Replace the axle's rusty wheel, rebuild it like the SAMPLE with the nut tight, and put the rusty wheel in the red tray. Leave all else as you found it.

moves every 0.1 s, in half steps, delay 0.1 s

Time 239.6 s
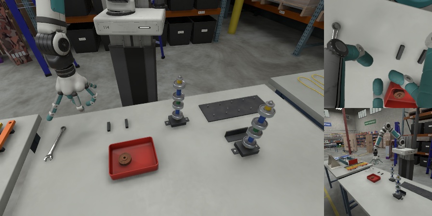C543 R413614374500600500595500467036t500474632i612463630m515521633r485521632l388464630e428465426

R418530495500422500500
R420530495500424500500
R422530495498424502500
R434530495498430502500
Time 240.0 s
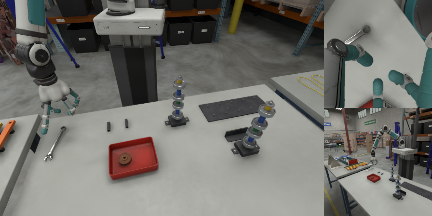C543 R396622373500600500597499525036t500474632i612463630m515521633r485521632l388464630e418473422

R448532496500438500500
R468532499500450500500
R484530501498462502500
R496522501498474502500
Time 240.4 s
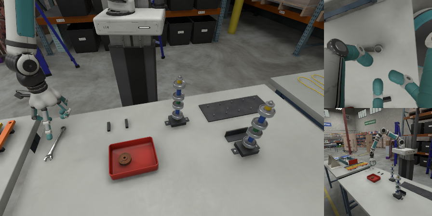C543 R388629372500600500580500560036t500474632i612463630m515521633r485521632l388464630e412479420

R500514502500484502500
hold
R500500500
hold
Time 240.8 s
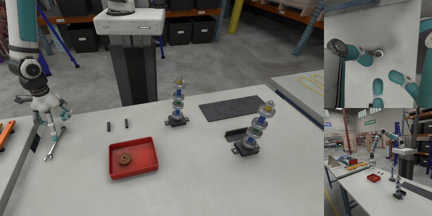C543 R388631372500600500576500565036t500474632i612463630m515521633r485521632l388464630e412481419

hold
hold
hold
R502498502
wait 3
R502510502
R502526502500498498500
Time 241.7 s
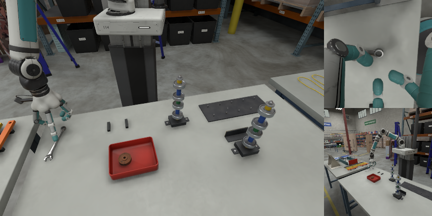C543 R388632372500600500576500565036t500474632i612463630m515521633r485521632l388464630e412482418

R500544502
R500556502
R500548502
R502532502
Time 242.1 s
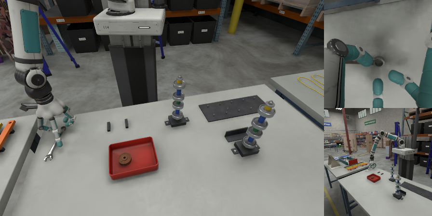C543 R388643372501600501575499566036t500474632i612463630m515521633r485521632l388464630e409490415

R502520502
R500512502
R500506502
hold
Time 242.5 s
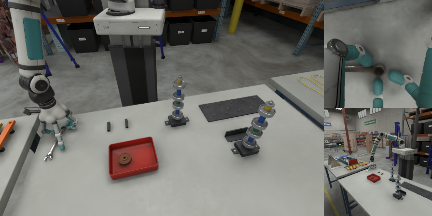C543 R388646372500600501575499566036t500474632i612463630m515521633r485521632l388464630e409493414

hold
Rt500503500m498497500r502497500
Rt500505500m497496500r503496500
hold
Rt500504500m497496500r503496500
Rt500504500m497496500r503496500
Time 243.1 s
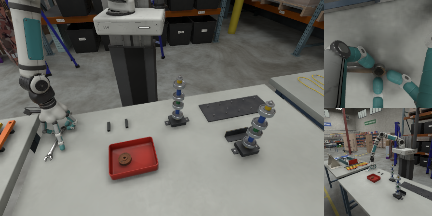C543 R388646372500600500575499566027t500479632i612463630m513518632r487517632l388464630e409493414

Rm497496500
Rt500504500m497496500r503496500
Rt500504500m501500500r503496500
Rt500499500m501501500
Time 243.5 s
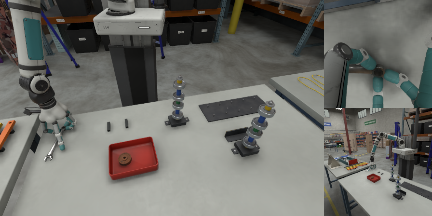C543 R388646372500600500575499566018t500482632i612463630m509514633r490513632l388464630e409493414

Rt500502498m498497498r502498498l499499499
Rt500510492i498501502m493491493r505493493l501500501
Rt500517487i495502505m490486488r508488488l505501504
Rt500513491i493503506m493490492r506491492l508502507
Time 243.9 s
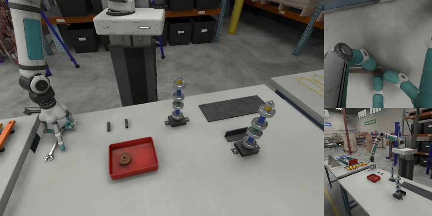C543 R388646372500600500575499566015t500484631i612464630m509513632r491512632l389464631e409493414

Ri493502506l507502506
Ri494502505m493489492l506502505
Ri494502505m493488491r507490491l507502505
Rt500514489i493502505m492487489r508488490l507503506
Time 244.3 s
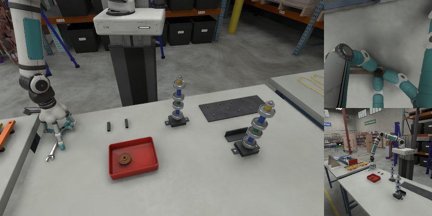C543 R388646372500600500575500566015t500484631i607465634m509513632r492512632l393465634e409492414

Rt500516487i493502505m491486487r509487488
Rt500517486m490485487
Ri494502505r509486487l506502505
hold
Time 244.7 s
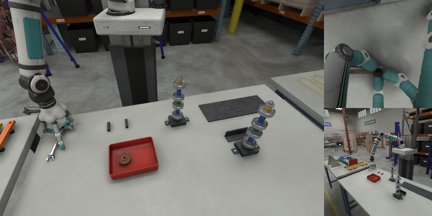C543 R388645372500600500575500566015t500484632i605466636m509513632r492512632l394466636e409492414

hold
Ri505498495m490485486l495498496
Ri506497494l493498494
Rl494498495
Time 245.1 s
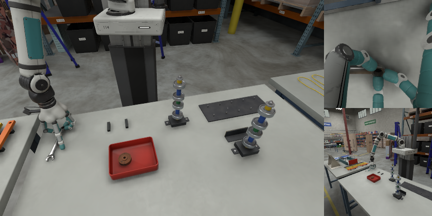C543 R388646372500600500575500566015t500484632i608465634m509513632r492512632l392465634e409492414

Ri508497492l493498493
Ri504499496l496499496
Ri501500500l499500500
Ri498501503l501500501
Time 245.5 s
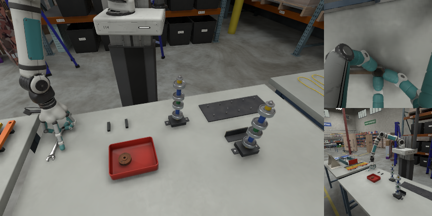C543 R388646372500600500575499566015t500484632i614463628m509513632r492512632l389464631e409493414

hold
hold
R500484502
R502470502
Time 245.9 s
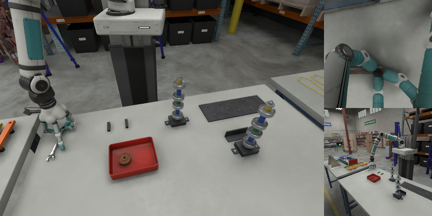C543 R388645372500600501575499566015t500484632i610464632m509513632r492512632l389464631e409492414

R508468499498506500500
R519472495498516500500
R534472493500528500500
R548470490500538500500
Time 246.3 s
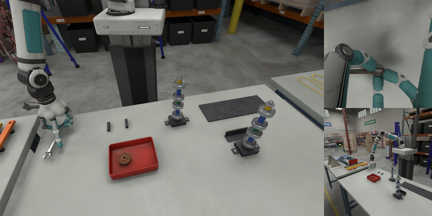C543 R392639371500600500582500557015t500484632i610464632m509513632r492512632l390464632e412486415

R563464486500548500500
R574458484498560500500
R584452481498568500500
R591450478500574500500
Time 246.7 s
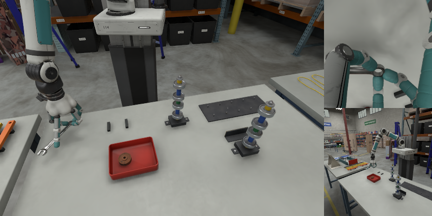C543 R408630367500600499599500517015t500484632i610464632m509513632r492512632l390464632e423479416

R595448479500576500500
R593448479498576500500
R593448479498576500500
R593448479500576500500
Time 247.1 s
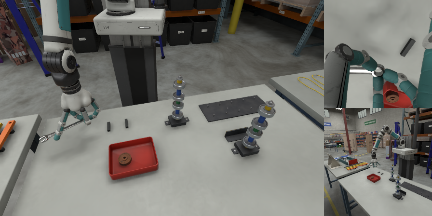C543 R428619362499600499592501460015t500484632i610464632m509513632r492512632l390464632e437471418

R593448479500576498500
R591448478500576500500
R591448478500576500500
R593448479498576500500
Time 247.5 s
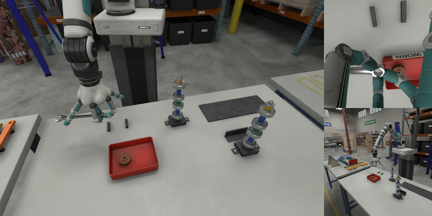C543 R449608357498600500556501417015t500484632i610464632m509513632r492512632l390464632e448466422

R591448478500576500500
R591448478500576500500
R591448478500578500500
R591448478500578498500
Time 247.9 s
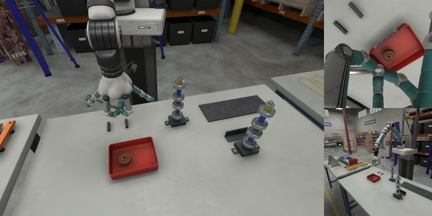C543 R470597352497600501501501400015t500484632i610464632m509513632r492512632l390464632e457464425

R591448478500576498500
R591448478500576500500
R588450480500574500500
R586450480500572500500
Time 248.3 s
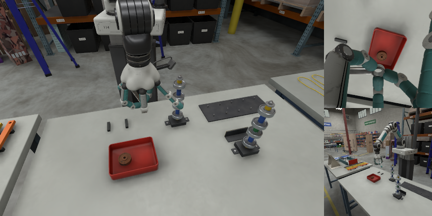C543 R490586347498600502446501416015t500484632i610464632m509513632r492512632l390464632e465465426

R580452483500568498500
R569460485500560498500
R555468489500548498500
R542474491500536500500
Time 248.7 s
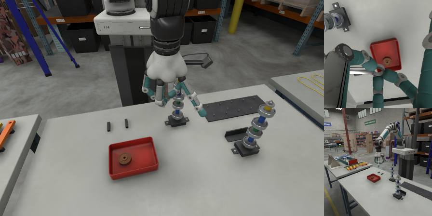C543 R506578343500600503415501447015t500484632i610464632m509513632r492512632l390464632e471468425

R527480494500524500500
R514488498500514500500
R504494501500506498500
R500496502
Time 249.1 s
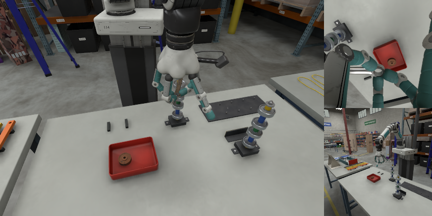C543 R510575342500600503409501459015t500484632i610464632m509513632r492512632l390464632e473469425

hold
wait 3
R495498503
hold
hold
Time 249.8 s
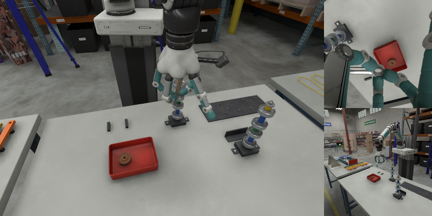C543 R510575342500600503409502459015t500484632i610464632m509513632r492512632l390464632e473469425

hold
R497512504
R495528503
R495542503498500498500
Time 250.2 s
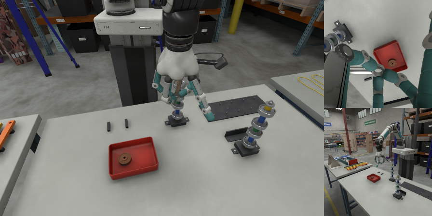C543 R510578342500600503409502459015t500484632i610464632m509513632r492512632l390464632e473470424

R497546504
R496534510
R496516513
R497502516
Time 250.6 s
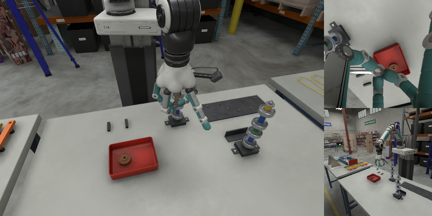C543 R509586343501600502409502459015t500484632i610464632m509513632r492512632l390464632e473472423

R497498516
R497498516
R497498516
R497498516
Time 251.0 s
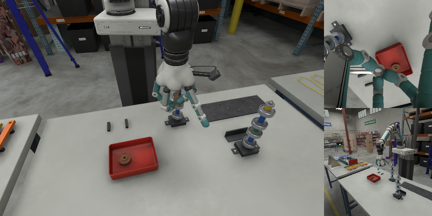C543 R509587346501600502409502459015t500484632i610464632m509513632r492512632l390464632e473470424

R498496512
R497496508
hold
hold
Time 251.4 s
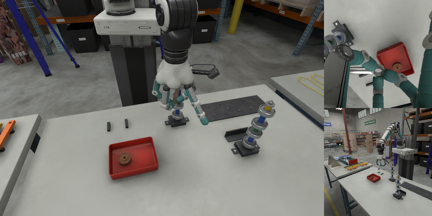C543 R509586347501600502409502459015t500484632i610464632m509513632r492512632l390464632e473469425

hold
R497498506500502500500
R491498507500504500500
R487498508500508500500
R487498508500510500500
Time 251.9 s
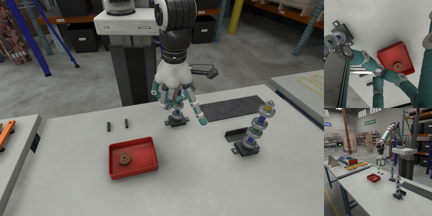C543 R508586347501600501408502462015t500484632i610464632m509513632r492512632l390464632e472468426

R487498508502508500500
R487498508502508500500
R487498508500508500500
R487498508500508500500
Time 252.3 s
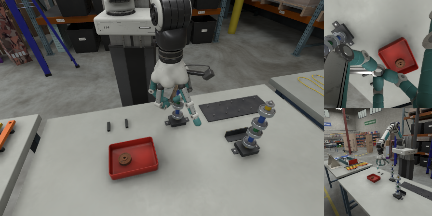C543 R506586348501600501405502468015t500484632i610464632m509513632r492512632l390464632e471467426

R486496510502510500500
R486498510502510500500
R486498510500508500500
R486498510500508500500
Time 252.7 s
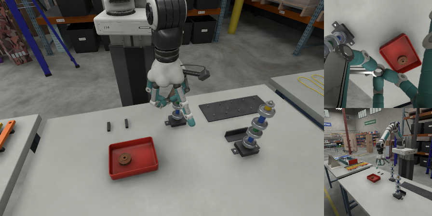C543 R503586349501600501403502474015t500484632i610464632m509513632r492512632l390464632e470466427

R486498510500508500500
R486500510502508500500
R486498512502510500500
R484498512500510500500
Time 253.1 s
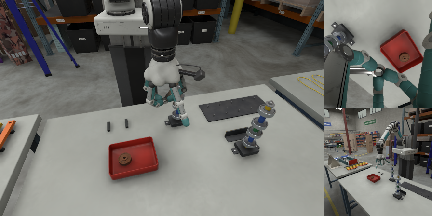C543 R501586350502600501402502481015t500484632i610464632m509513632r492512632l390464632e469465427

R484498512500508500500
R486498512502508500500
R486500512502508500500
R486500512500510500500
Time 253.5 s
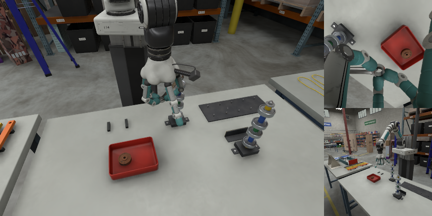C543 R499586351502600501401502487015t500484632i610464632m509513632r492512632l390464632e468464428

R486498512500510500500
R486498512502508500500
R486500512502508500500
R486500514500508500500
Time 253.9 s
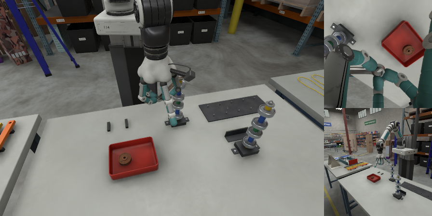C543 R497586352502600501400502494015t500484632i610464632m510513632r492512632l390464632e467463429

R486498514500508500500
R486498514502508500500
R486500514502510500500
R486500514502510500500
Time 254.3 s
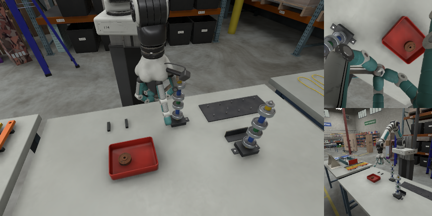C543 R495586353502600501400502501015t500484632i610464632m510513632r492512632l390464632e466462430

R488498512500506500500
R490498511500504500500
R490498511502504500500
R490500511502504500500
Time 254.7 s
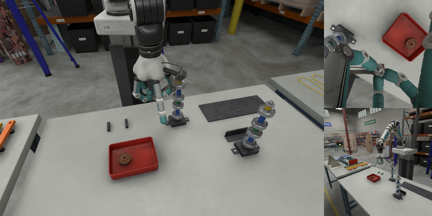C543 R493586354502600501400502505015t500484632i610464632m510513632r492512632l390464632e465461431

R490500511500504500500
R490500511500504500500
R490500511502504500500
R492500511502504500500
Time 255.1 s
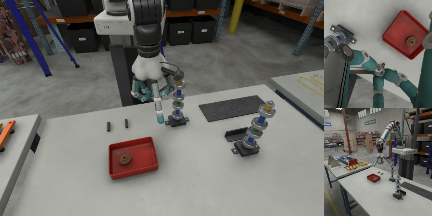C543 R492586355502600501400502508015t500484632i610464632m510513632r492512632l390464632e465460431

R492498511502504500500
R492498511500504500500
R490500513500504500500
R490500513502504500500
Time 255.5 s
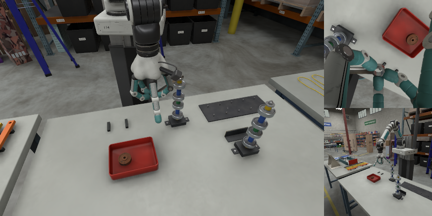C543 R491586356502600500401502512015t500484632i610464632m510513632r492512632l390464632e464460432

R492500511502504500500
R492498509
R494498509500502500500
hold
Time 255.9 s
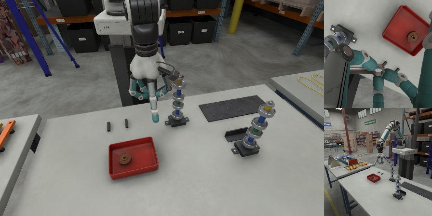C543 R491586356502600500401502514015t500484632i610464632m510513632r492512632l390464632e464459432

hold
R499500504502496500500
R504500501502492500500
R505498497500490500500
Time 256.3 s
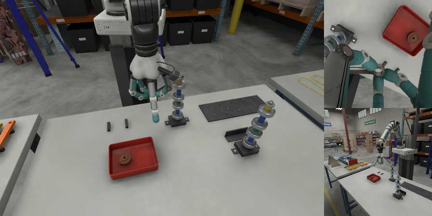C543 R491586356502600501401502512015t500484632i610464632m509513632r492512632l390464632e464460431

R504498490500490500500
R497498481
R488498472500496500500
R487490478500492500500
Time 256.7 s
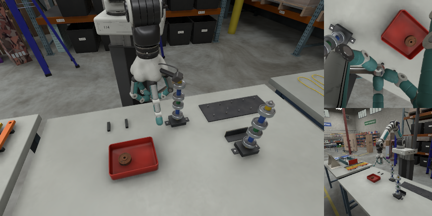C543 R491586352502600501400502506015t500484632i610464632m509513632r492512632l390464632e465462429

R490482488500486500500
R490474496498476498500
R488472502498464498500
R472490508500454500500
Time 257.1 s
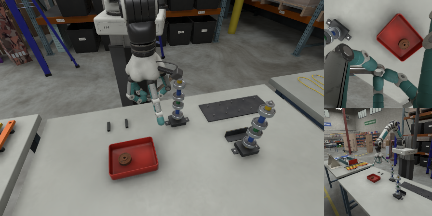C543 R489582350502600501401502488015t500484632i610464632m509513632r492512632l390464632e463461430

R454512511500446500500
R439530514502436500500
R430534517500430500500
R426538518500428500500
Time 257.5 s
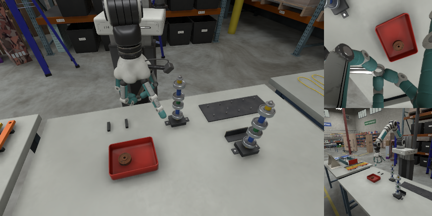C543 R477587352501600502417502445015t500484632i610464632m509513632r492512632l390464632e459461429

R426538518500426500500
R426538518500424502500
R426536518500424502500
R426536518500424500500
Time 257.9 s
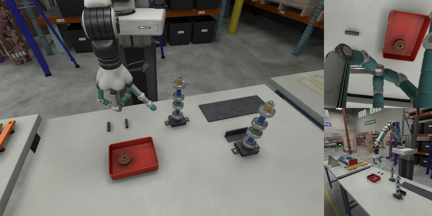C543 R461596356500600502460502408015t500484632i610464632m509513632r492512632l390464632e453462427

R426538518500424500500
R426538518500426502500
R426538516500426502500
R426538518500424500500
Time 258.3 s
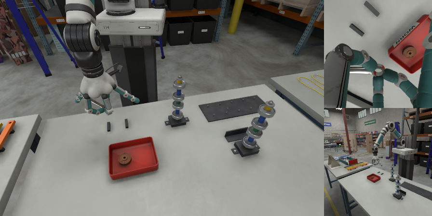C543 R445605360499600501515502401015t500484632i610464632m509513632r492512632l390464632e446464424

R426538518500424500500
R426538518500424502500
R426538516500424502500
R426538518500426500500
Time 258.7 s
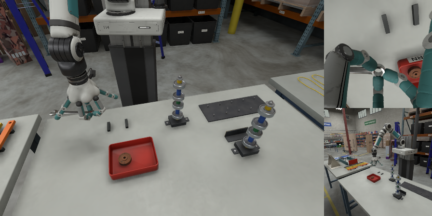C543 R429614363498600501567502426015t500484632i610464632m509513632r492512632l390464632e437468421

R426536518498426500500
R428538519498424500500
R428538517500424502500
R426538516500424502500
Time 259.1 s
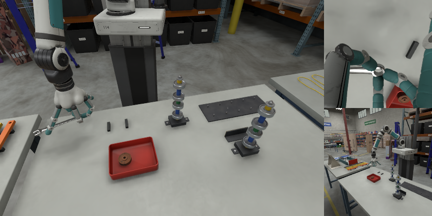C543 R413623366499600499596501473015t500484632i610464632m509513632r492512632l390464632e428473418

R426536516500424500500
R428536517498426500500
R432536517498430502500
R439530516500438502500
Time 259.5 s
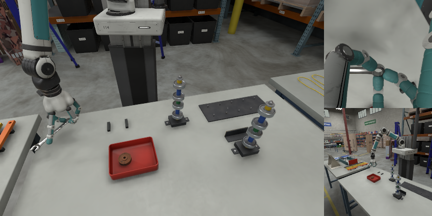C543 R397631370500600499596500528015t500484632i610464632m509513632r492512632l390464632e417480417

R449526514500448500500
R462524510498460500500
R472526508498470502500
R483534503500482502500
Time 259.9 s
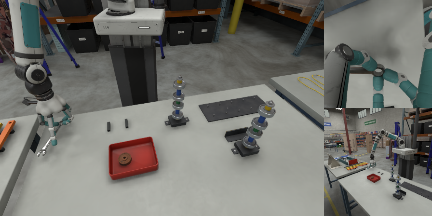C543 R388638372501600498582500557015t500484632i610464632m509513632r492512632l390464632e410486417

R493542503500492500500
R500534502
R500520502
R500508502
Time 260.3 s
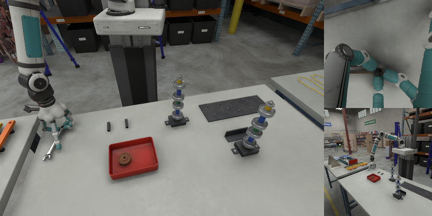C543 R387645372501600499580500560015t500484632i610464632m509513632r492512632l390464632e408492414

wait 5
R502498500
hold
R502498500
hold
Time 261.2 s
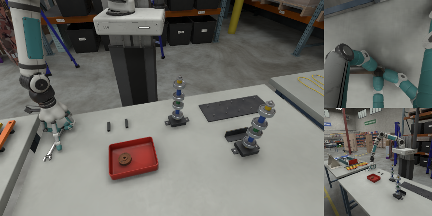C543 R388646372501600499580500560015t500484632i610464632m509513632r492512632l390464632e409492414

hold
Rt500513490i501500499m492488490r507489491
Rt500505497i501500500m497496497r503496497
Rt500499500m500501500r500501500
hold
Rt500499500i500499500m501501500r499501500
Rt500499499
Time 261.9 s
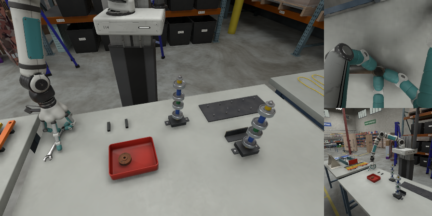C543 R388646372501600499580500560018t500482632i610465632m510514633r492513633l390464632e409492414

Rt500497499i500500501m502502499r498502499
Rt500493499i501500500m504506499r495506499l499500499
Rt500489500i502500498m506508500r493509500
Rt500489501m507510501r492510501l498499498
